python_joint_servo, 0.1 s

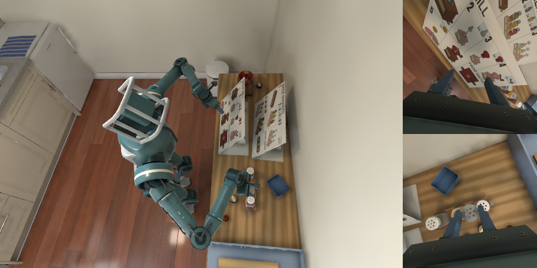R joints 66 61 -68 116 -125 88 73, 490 -303 985, 41 -17 -90, -37 -93 1, 37. L joints 85 49 -65 129 -104 98 103, 419 161 1103, 42 -7 -90, 41 -87 27, 70. Torso joints 431. Base. Camera 296 -589 2192, 0 49 -87, 98 -18 -10
right.servo_j([1.158, 1.064, -1.189, 2.019, -2.184, 1.545, 1.268])
right.gripper.move(0.037)
left.servo_j([1.476, 0.863, -1.139, 2.254, -1.809, 1.717, 1.801])
left.gripper.move(0.070)
torso.move(0.431)
base.move(0.000, 0.000, 0.000)

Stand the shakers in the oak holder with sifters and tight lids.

right.servo_j([1.135, 1.018, -1.213, 2.103, -2.210, 1.554, 1.308])
right.gripper.move(0.001)
